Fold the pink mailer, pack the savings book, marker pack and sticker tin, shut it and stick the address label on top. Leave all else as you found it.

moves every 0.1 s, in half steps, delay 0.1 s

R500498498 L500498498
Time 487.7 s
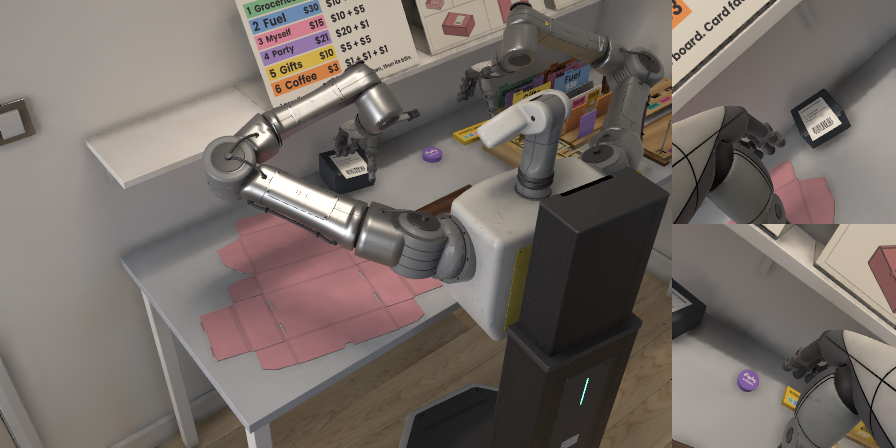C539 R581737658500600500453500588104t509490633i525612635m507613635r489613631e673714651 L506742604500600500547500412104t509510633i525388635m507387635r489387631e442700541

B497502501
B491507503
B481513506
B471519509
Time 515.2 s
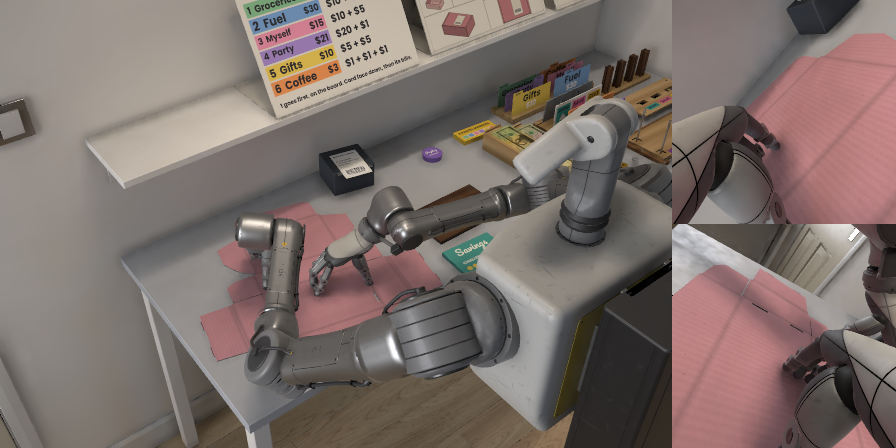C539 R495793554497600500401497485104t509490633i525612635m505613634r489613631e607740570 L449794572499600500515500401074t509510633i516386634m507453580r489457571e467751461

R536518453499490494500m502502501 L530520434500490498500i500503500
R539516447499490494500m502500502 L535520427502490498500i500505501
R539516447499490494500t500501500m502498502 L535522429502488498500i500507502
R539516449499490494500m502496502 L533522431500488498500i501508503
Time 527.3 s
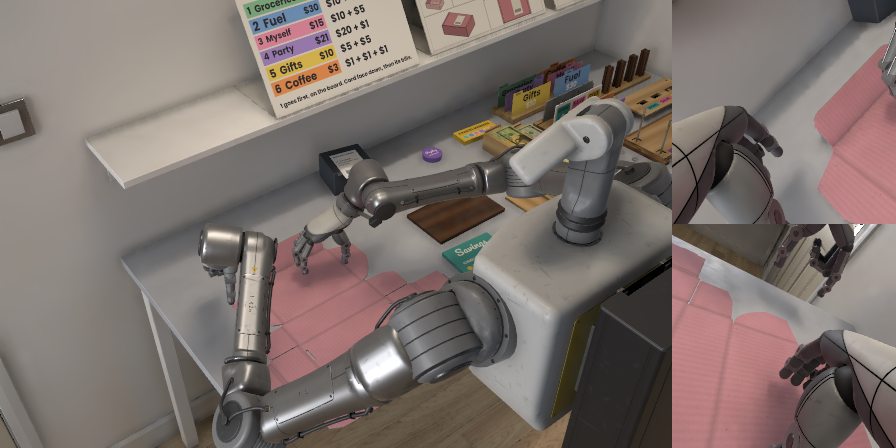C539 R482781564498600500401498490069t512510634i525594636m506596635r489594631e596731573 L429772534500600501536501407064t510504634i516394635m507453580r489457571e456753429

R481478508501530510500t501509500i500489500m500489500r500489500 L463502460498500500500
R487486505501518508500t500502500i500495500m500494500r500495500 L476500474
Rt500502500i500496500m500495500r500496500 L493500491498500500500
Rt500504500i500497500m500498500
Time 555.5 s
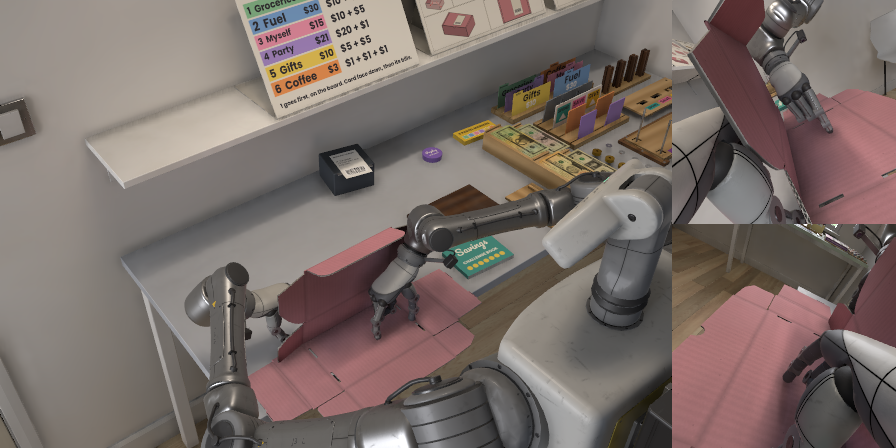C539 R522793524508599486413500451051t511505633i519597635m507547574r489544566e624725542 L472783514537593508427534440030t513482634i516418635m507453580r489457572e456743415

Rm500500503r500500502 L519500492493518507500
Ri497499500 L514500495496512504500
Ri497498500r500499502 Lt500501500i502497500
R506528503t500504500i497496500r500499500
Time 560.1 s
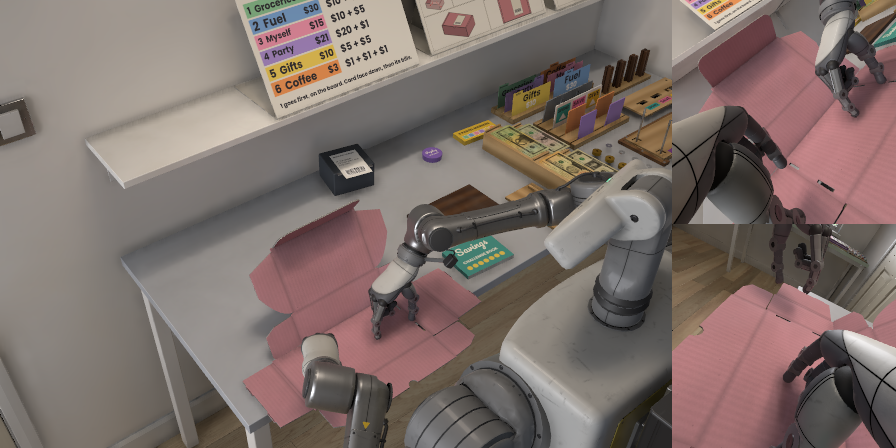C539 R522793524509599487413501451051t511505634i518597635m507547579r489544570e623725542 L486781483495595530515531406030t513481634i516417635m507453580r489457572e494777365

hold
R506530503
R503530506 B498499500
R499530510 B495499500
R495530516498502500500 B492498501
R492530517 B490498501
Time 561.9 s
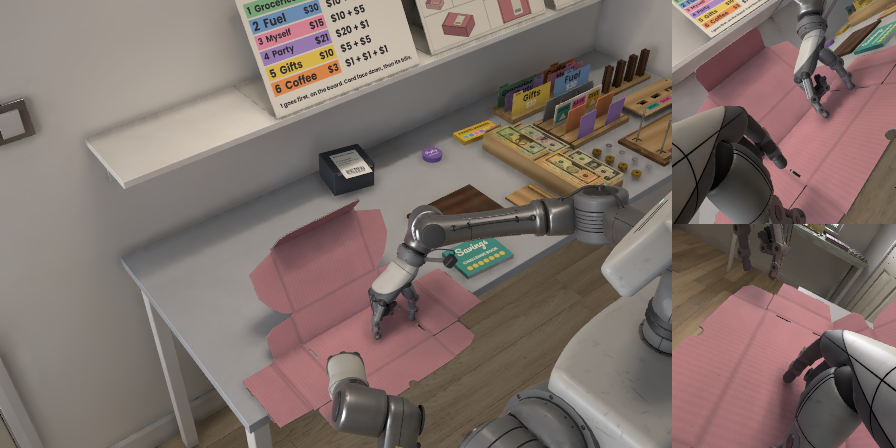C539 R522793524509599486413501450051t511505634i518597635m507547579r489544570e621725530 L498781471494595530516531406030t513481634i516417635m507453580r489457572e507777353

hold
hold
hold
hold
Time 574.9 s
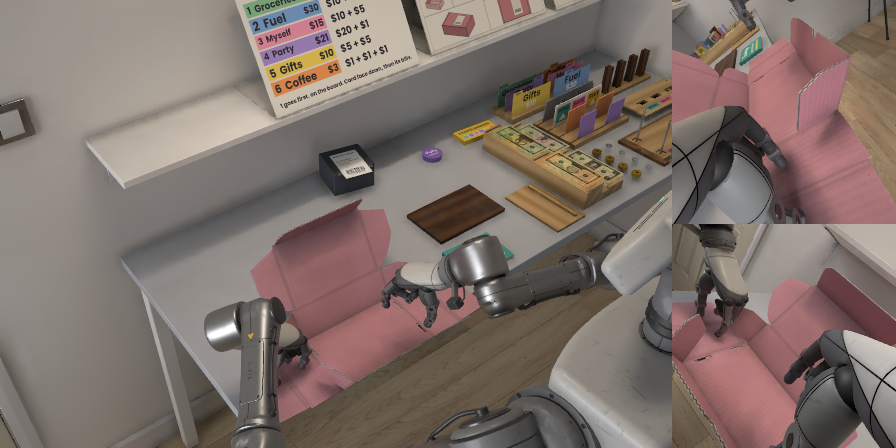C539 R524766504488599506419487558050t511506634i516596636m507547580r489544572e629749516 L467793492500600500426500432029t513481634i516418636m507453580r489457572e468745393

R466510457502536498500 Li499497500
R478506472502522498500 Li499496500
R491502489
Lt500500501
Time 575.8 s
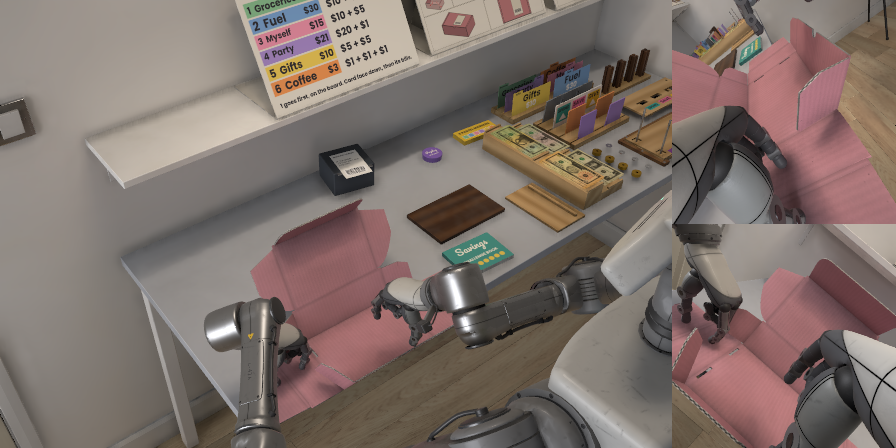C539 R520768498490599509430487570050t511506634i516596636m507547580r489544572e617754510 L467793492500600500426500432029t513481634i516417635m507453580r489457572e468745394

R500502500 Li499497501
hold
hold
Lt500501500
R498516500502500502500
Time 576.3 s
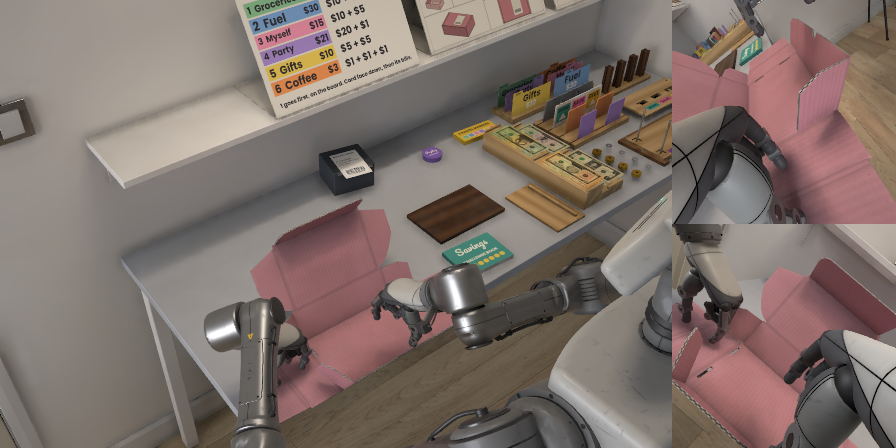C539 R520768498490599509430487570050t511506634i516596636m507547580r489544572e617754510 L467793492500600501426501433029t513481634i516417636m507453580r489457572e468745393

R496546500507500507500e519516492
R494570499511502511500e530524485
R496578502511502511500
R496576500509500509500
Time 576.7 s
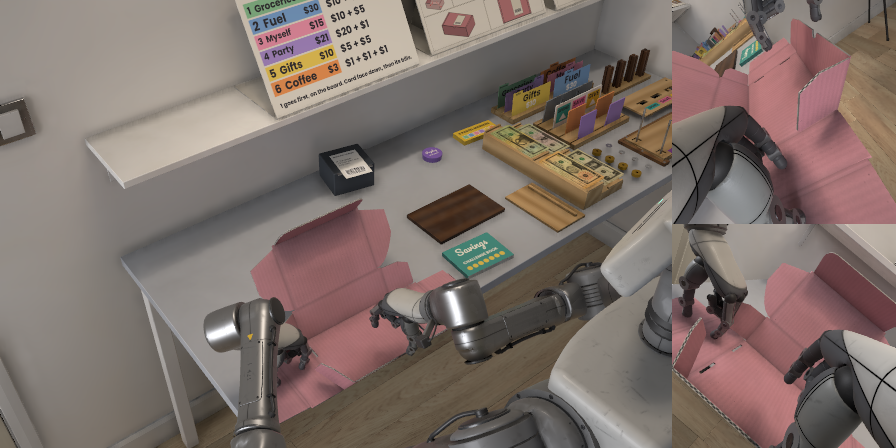C539 R518778499486598514431480570050t511506634i516596636m507547580r489544572e622758507 L467793492501600501426501433029t513481634i516417636m507453580r489457572e468745393

R500578498 Li499496500
R497564506e515514489
R490538517 Lt500501501
R484518525
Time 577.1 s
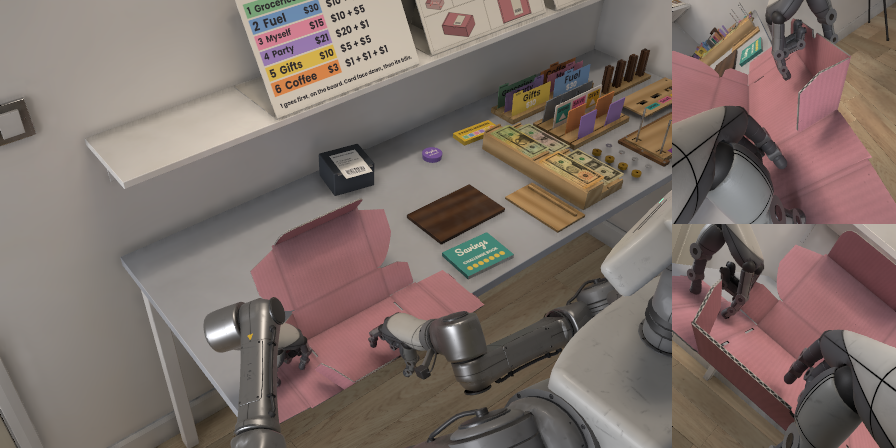C539 R517792500483597517432476569050t511506634i516596636m507547580r489544572e625761504 L467793492500600501426501433030t513481634i516417635m507453580r489457572e468746394

R481512526
R484512525
R488514519
R491518513 Lt500502500
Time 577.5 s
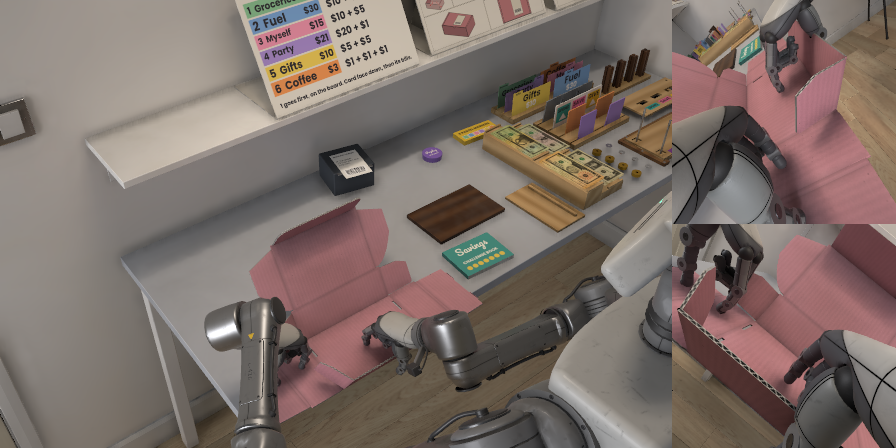C539 R514794505483597517432476569052t511504634i516597636m507547580r489544572e624760505 L467793492500600500426500432030t513481635i515417635m507453580r489457572e468745394

R493516507t500503500
Li501496501
Rt501505501
Lt500499500
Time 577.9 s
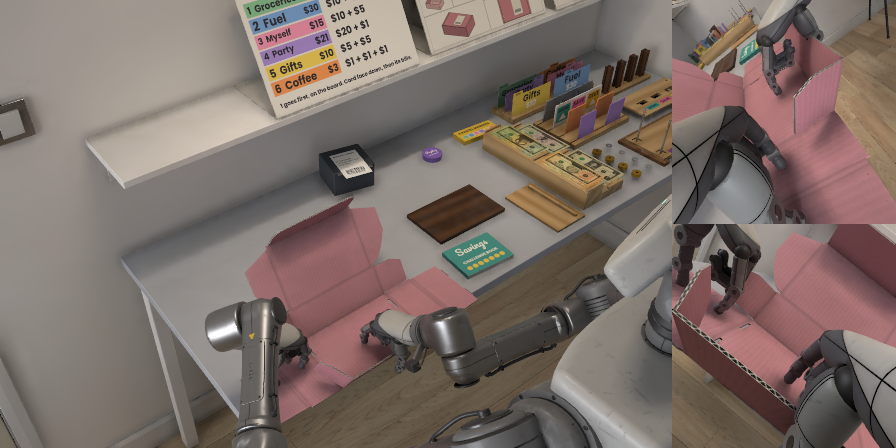C539 R513795505482597516431476569052t511504633i516596636m507547580r489544572e624760505 L467793492500600500427500432031t513483634i515417635m507453580r489457572e468746394

R498518504
R498524504t501505501 Li502496501
R496528504 Lt500499500
R496528504t501506501 Lt500498500
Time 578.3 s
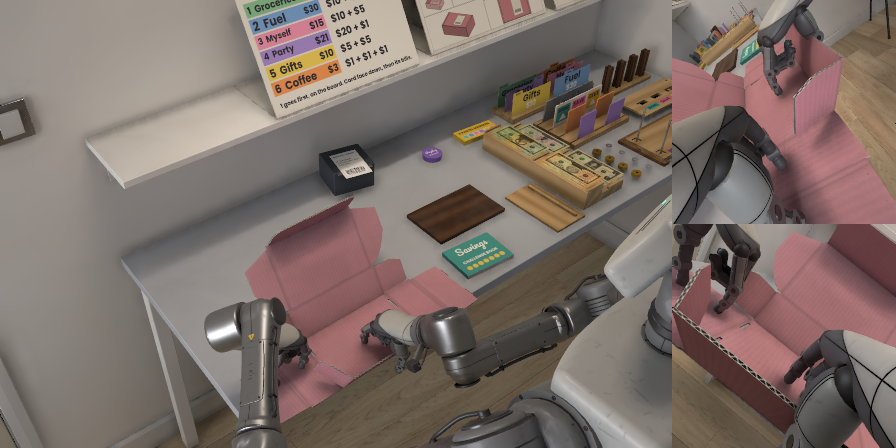C539 R514796506482597515431476569052t511504634i516597636m507547580r489544572e625760505 L467793492500600501427500432032t513483634i516417636m507453580r489457572e468746394

Rt500504501
Rt500507500i500494500m500500499r500500499 Lt501496499
Rt500511500i500489500m500500496r500500497
Rt501517500i501483500 Li502496500
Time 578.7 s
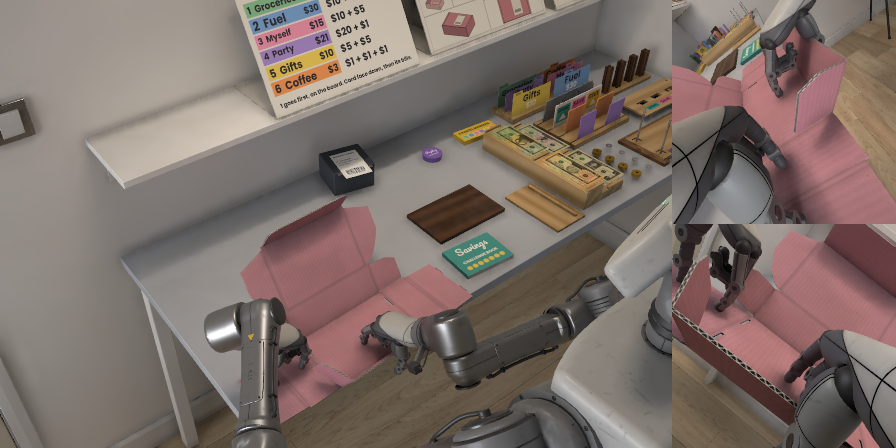C539 R513796506481597516431475568051t511506634i516598635m507547580r489544571e625761505 L467793492500600501427501432031t513482634i516417636m507453580r489457572e468746394

R496520502t500511500i501487500m500500497r500500497 Lt500499500
R496524502t500509500i501488500m500500497r500500497 Lt500501500
R496530500t500504500i501491500m500500497r500500497 Lt500501501
R496524502497504488500t499501500i500494500m500500497r500500497
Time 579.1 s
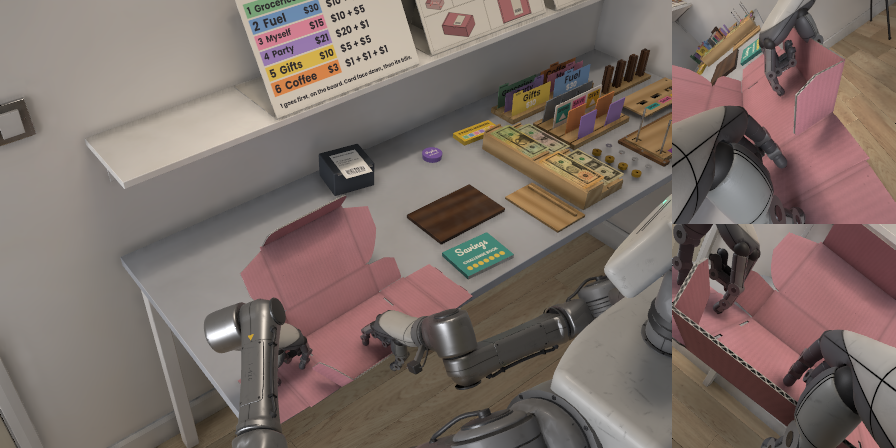C539 R513796506480597516431474568039t513515634i516593635m507547575r489544567e626761505 L467793492500600501427501432029t514480633i517417635m507453580r489457572e468746394

R494518501490502479500i500495500m500500498r500501498 Lt500501501i500497501
R494514503484500472500t499499500i500495500m500500499r500501500
R496514502483500470500m500500502
R505520494486502475500t499494500i501503501m500500503r500500502 Lt500502500
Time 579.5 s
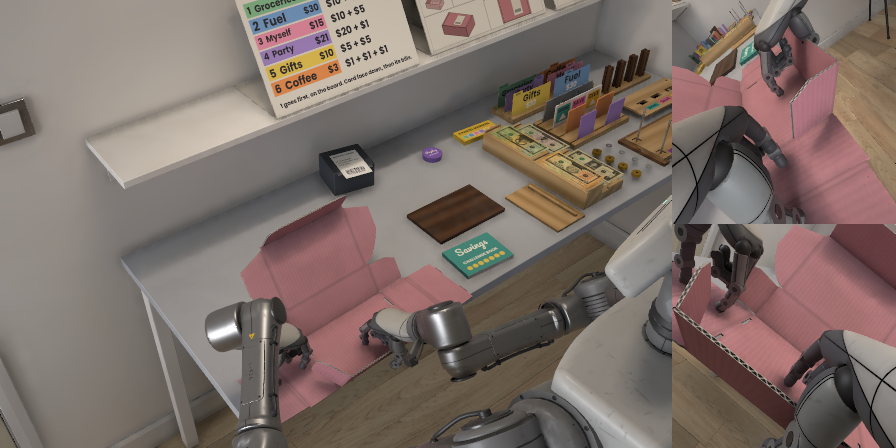C539 R513795506489599509429485569040t513514634i515592635m507547573r489545565e621758507 L467793492500600501426500432029t513480634i517417636m507453580r489457572e468746394

R516526481492502481500t500500501i502497501m500500503r500499503
R520528478t500501500i502496501m500500503 Li499498500
Rt499496500i502497501
Rt499493500i503493502m500500504r500500503
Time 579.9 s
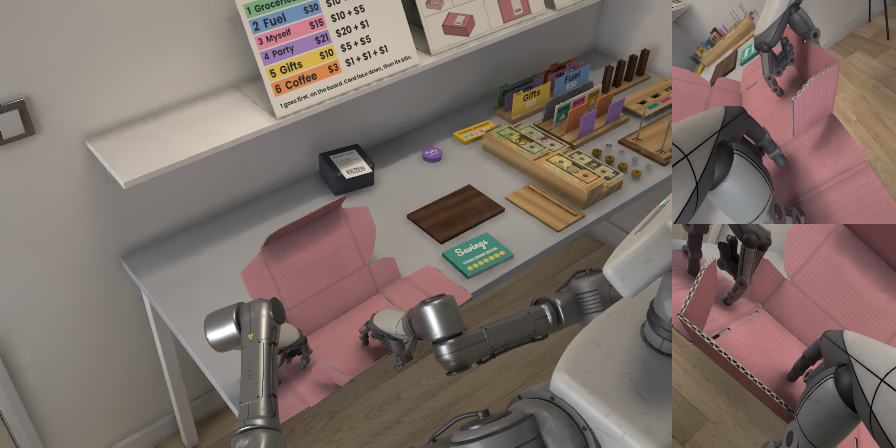C539 R515795503495600508429491569047t512513634i514603634m507547577r489544568e620758506 L467793492500600501426501432029t513480634i517416636m507453580r489457572e468746394

R500500500500500500500i504490502r500500503 L500500500500500500500t500503500i499498500
Ri504488503
Ri503489502
Ri502493501
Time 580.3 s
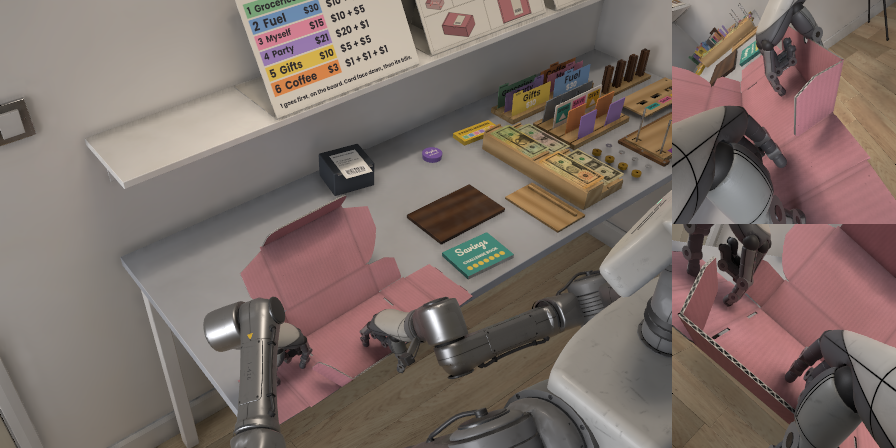C539 R514794504493599509429489570051t511505634i516597636m507547580r489544571e620759506 L466793492500600501426501433032t513482634i516415636m507453580r489457572e468746394

Li499500500
Ri501493500
R507512493492498495500i501493500 Lt500493499i501507499m500500499r500500499
R509522491489496493500 Lt501486498i502514498m500500497r500500497
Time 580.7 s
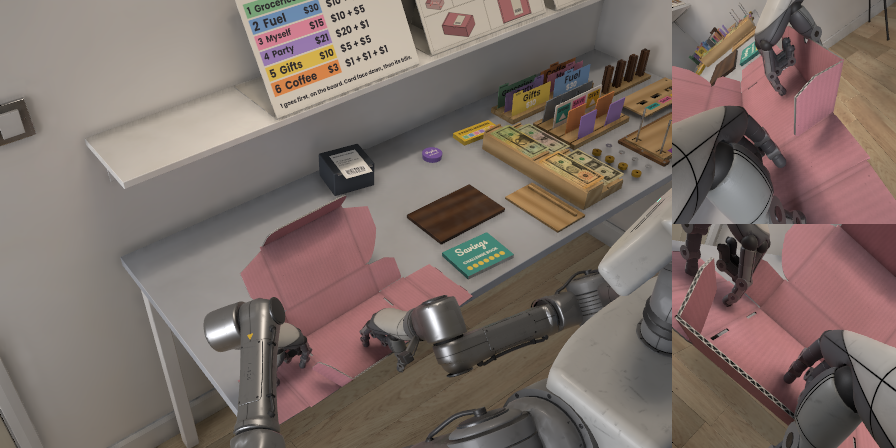C539 R514794504494599508429490570051t511505634i517597636m507547580r489544571e620758506 L467793492500600501426501432032t513483634i515415635m507453580r489457572e468746393

R511524491489494493500 Lt501482497i502517497m500500496
R509524493491496493500i502489501 Lt499504501i499495501m500500501r500500501
Li499490502
Ri503485502 Li499489502
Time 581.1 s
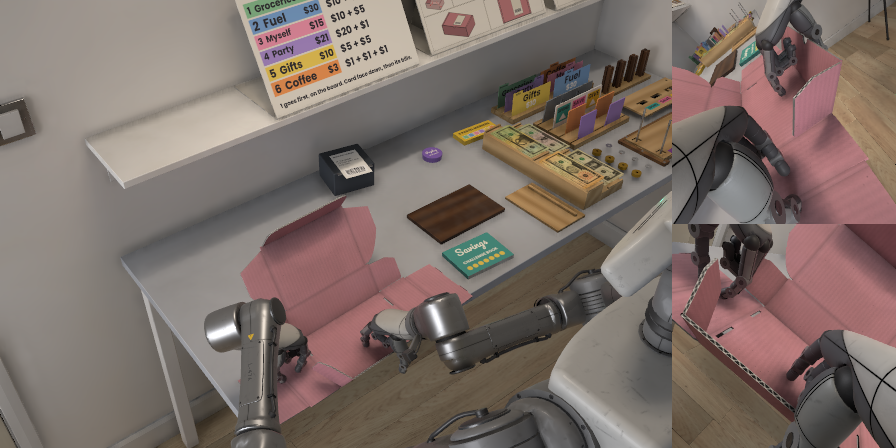C539 R515794503494600505427492568054t511505634i515602634m507547580r489544571e622758507 L467793492500600501426501432018t515473633i517424635m507453578r489457570e468746393

Ri503484502 Lt499505500i500496500
R504526496i503483502 Lt500503500i500498500
Ri504481502 L500508500t500503500i500498500
R507526495i504481502 L500518500t500501500i500499500
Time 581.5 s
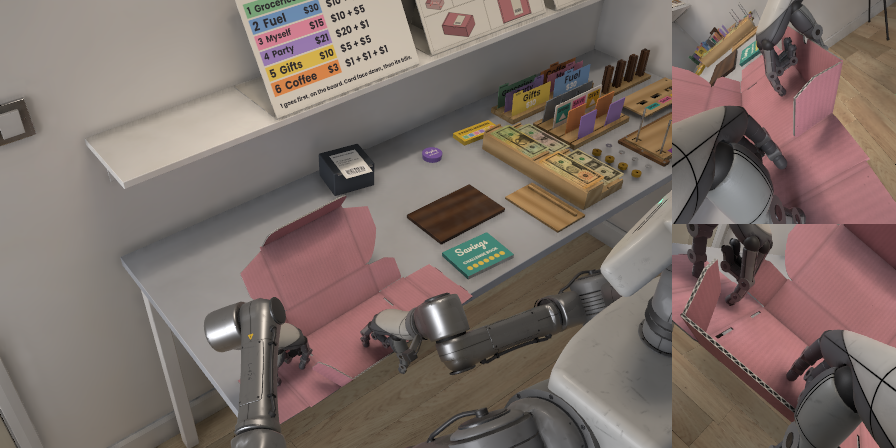C539 R515794503493600505428491568053t511505634i515601635m507547580r489544571e622759506 L467793492500600501426501432030t513481634i516417635m507453580r489456571e468746394

R507518495i504480502 L500522500
R504508496i504478502
R498502504493498489500i504476501
R491502513493496489500i503478500 Lt500499501
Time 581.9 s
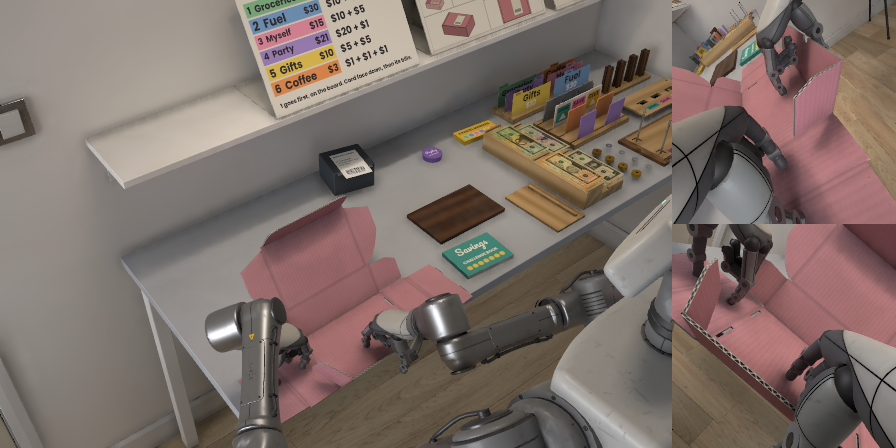C539 R515794503494600505427493568051t511505634i517598636m507547580r489544571e621758507 L467793492500600501426501432030t513482634i516418635m507453580r489456571e468746394

R484506521493496491500
R484508525493496493500i501489499
R486514523495496493500i500495500
R492522517t500501500i499502501
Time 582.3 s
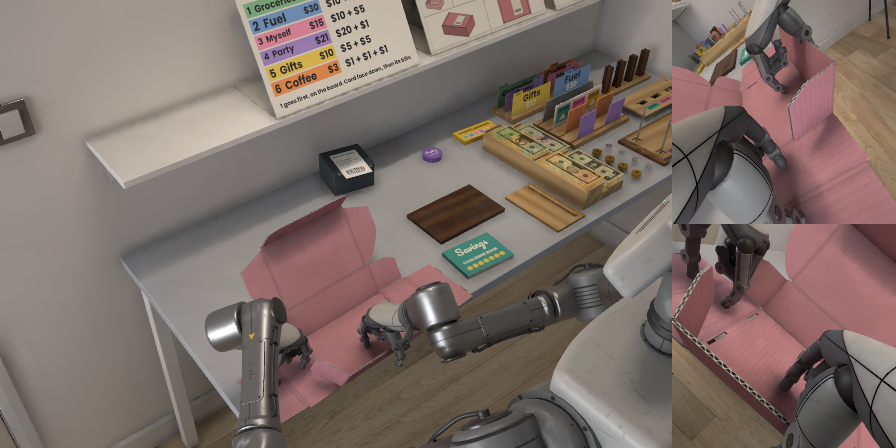C539 R512793507498600502426497567043t511504634i519578635m507547580r489544571e618755509 L467793492500600501426500432030t513481634i517417635m507453580r489456571e468746394

R499524510t500502500i498511502 Li499499501
Ri498518502
R504524504i497523501
Ri497527501
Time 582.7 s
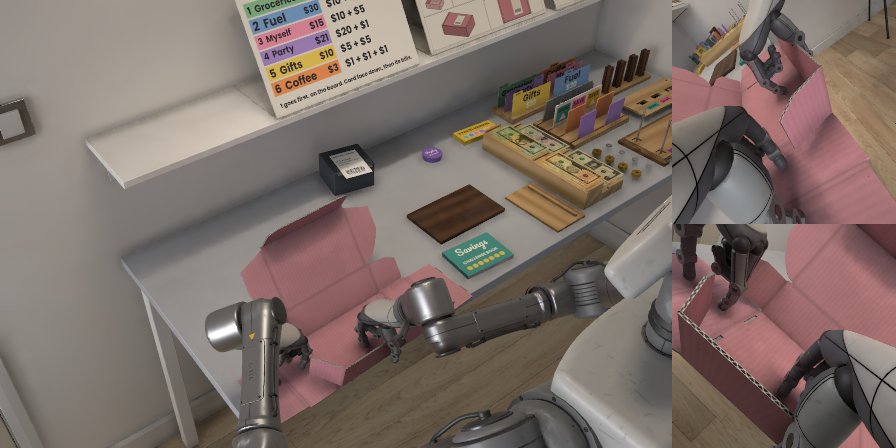C539 R511793508498600502425497566039t511506634i519573634m507547580r489544571e617755509 L467793492500600501426501433030t513482634i516418636m507453580r489456571e468746394

Ri496532500 Li499498500
R503524506t500500499i496535499
Ri496536498 Li500497500
Ri498532496
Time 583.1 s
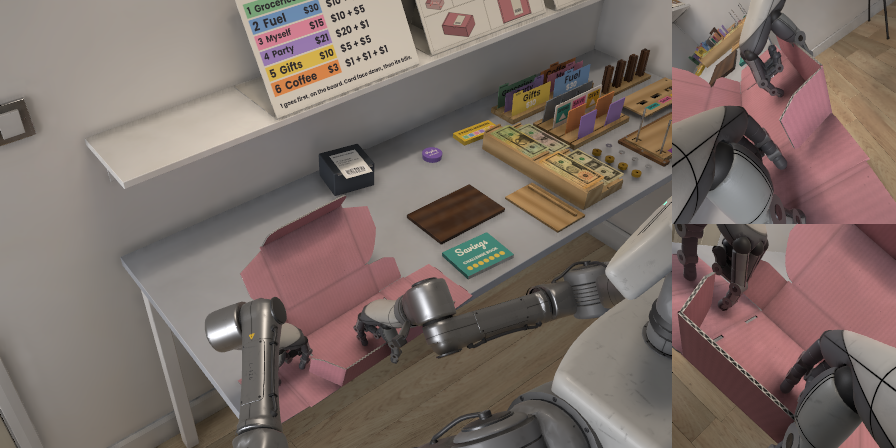C539 R511793508497600502425496566047t511506634i516591635m507547580r489544571e618755509 L467793492500600501426500433030t513482634i516418635m507453580r489456571e468746394

R501524506i499521496
R502524504i501506498
R504524502t500500501i502497501
R504528500i502492503
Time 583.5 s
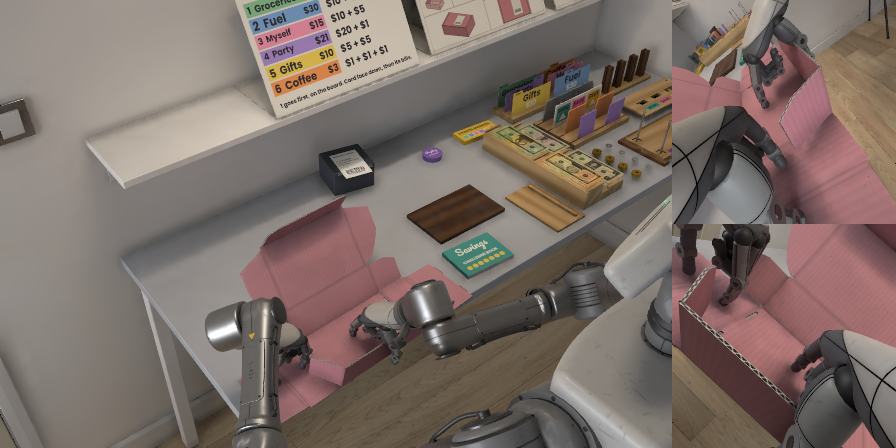C539 R511795508498600502425497566061t511506633i514617631m507547580r489544571e618756509 L467793492500600501426500432030t513481634i516418635m507453580r489456571e468746394

R502530502i502487504 Li499497501
Ri502483505
Rt500503501i503479505 Lt500499500
Ri503476505
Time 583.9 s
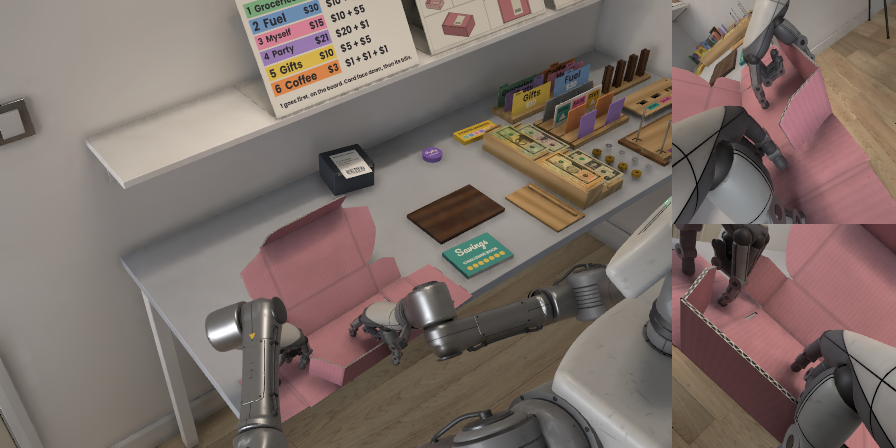C539 R511795509496600503425495566062t511503634i514616631m507547580r489544571e619756508 L467793492500600501426501432030t513482634i516418636m507453580r489456571e468746394

Ri504473504 Li499496500
R504532496t501503500i504470503
R506536497i504467503 Li499495500
Ri504464503
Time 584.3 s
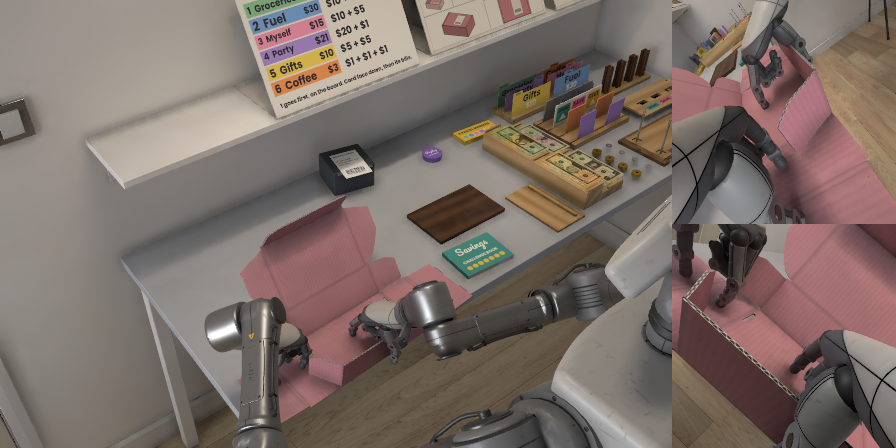C539 R511795509495600503425494566059t511505634i515613632m507547580r489544571e619756508 L467793492500600501426501433030t513482634i516418635m507453580r489456571e468746394

Rt500502500i503461502 L500514500
R507536493i503458502 L500488500
Ri504456501 L501466494504498496500
R511538491i504454500 L500458476513494487500i501500500
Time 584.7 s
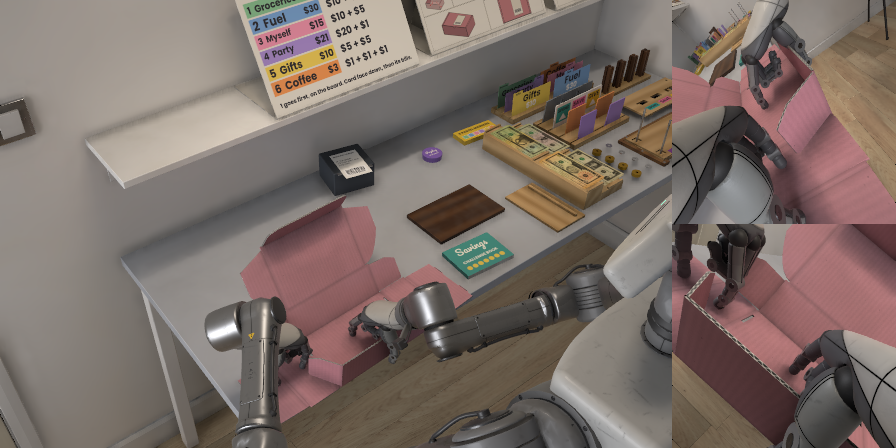C539 R510795510493600504425492566056t511507634i515610633m507547580r489544571e619756508 L467790492501600502427502432031t513481634i515414636m507453580r489456571e467745393

R511538489 L506470452520492478500i501503500
L528482440520494478500t500501500
Rt500500501 L550492454516498481500
L556498503i500501500
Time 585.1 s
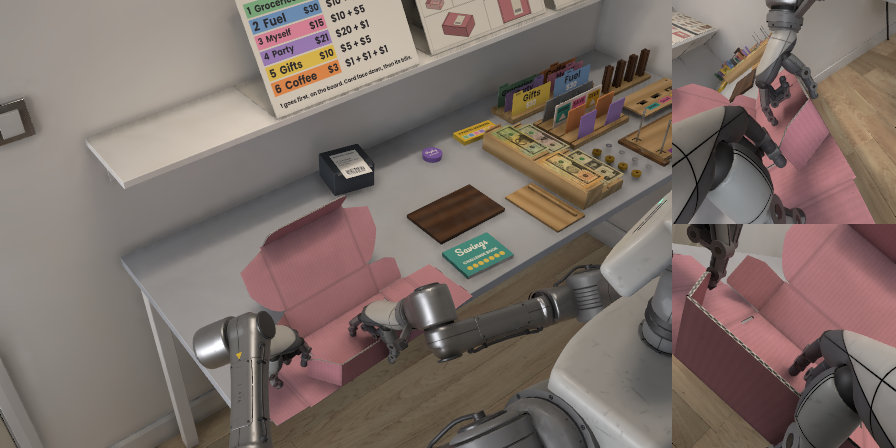C539 R510795510493600505425491566056t511507634i515609633m507547580r489544571e620757508 L471785483513598514431519431030t513481634i516416636m507453580r489456571e469751377

L556500547
Rt500500499i505455499 L561500556
R511540493 L569500540
L571498517
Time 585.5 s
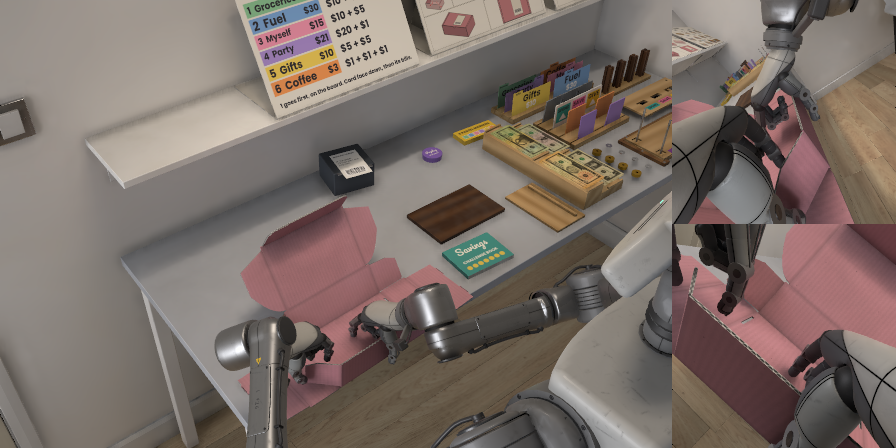C539 R510795510492600505425491566056t511506634i515608633m507547580r489544571e620757508 L483785490516598515431522431030t513482634i516417636m507453580r489456571e473754384

Ri505457499 L550500501
L492502497
L438502494
L418500478
